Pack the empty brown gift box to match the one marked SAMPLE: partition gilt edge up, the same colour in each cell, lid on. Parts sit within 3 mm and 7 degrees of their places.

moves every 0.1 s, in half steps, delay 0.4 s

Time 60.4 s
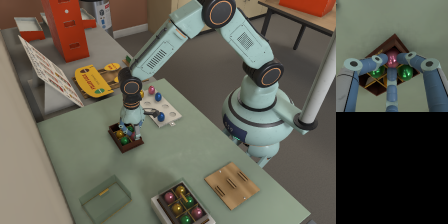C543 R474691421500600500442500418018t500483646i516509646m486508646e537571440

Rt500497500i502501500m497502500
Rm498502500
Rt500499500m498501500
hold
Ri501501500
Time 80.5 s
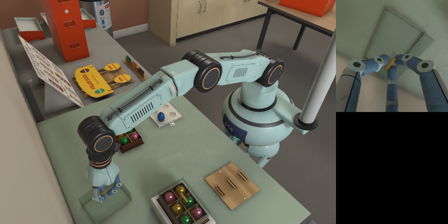C543 R459685352496600495568500427012t500486647i511507647m487508647e528608409

Rt500503499i496498498m504497498
R500498500500502500500t500507497i492495496m507495495
R500482500500506500500t500510495i489493494m509493493
R500462500500514500500t500510495
R501458504500524500500i491494495m510493494
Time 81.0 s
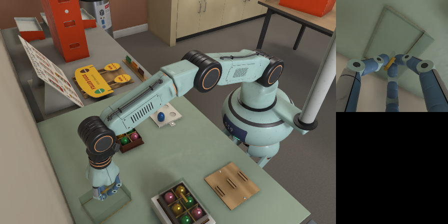C543 R459685352496600495568500427008t500485647i511507647m493505647e528608409

R502462512502532500500
R502466522502538500500
R503470534502538500500
R504474548500538500500
R504478558500538500500
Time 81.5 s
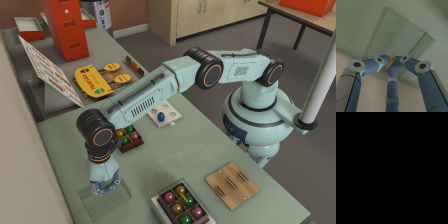C543 R459678353495600496558500418003t500487646i507505645m495504646e529605409

R506482570502538498500
R507486576502536498500
R505490575502536500500
R505492573502538500500
R506494568502538500500
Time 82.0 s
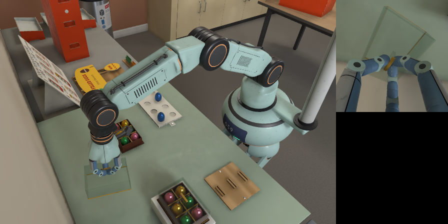C543 R460671365494600499525500403003t500487646i507505646m495504646e532593415

R506494568502538500500
R506494568502536498500
R506494568500536498500
R504492569500538500500
R505492566502538500500
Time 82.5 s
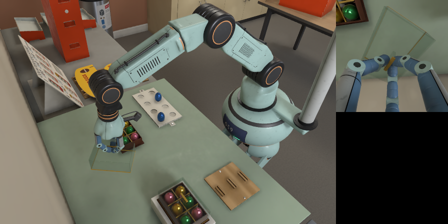C543 R461669385494600502489501401003t500487646i507505646m495504646e535580425

R506494568502538500500
R504494569502536500500
R505496573502536498500
R507498572502536498500
R505506564502538500500
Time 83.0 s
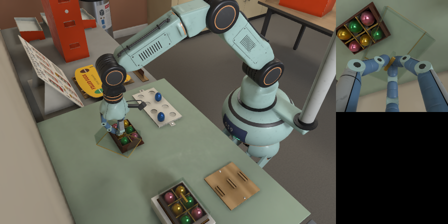C543 R462667402496600504458501409003t500487646i507505646m495504646e538572434

R504514548502536500500
R502520530502532500500
R501522516502528500500
hold
R500504500500504500500
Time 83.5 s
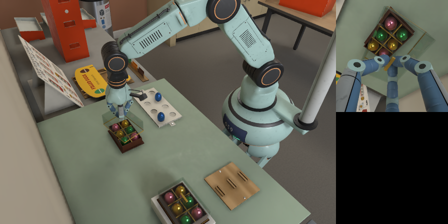C543 R463667423498600506427502431003t500487646i507505646m495504646e540568441

R500500500
hold
R500500500
R498512498500502500500
R498522498
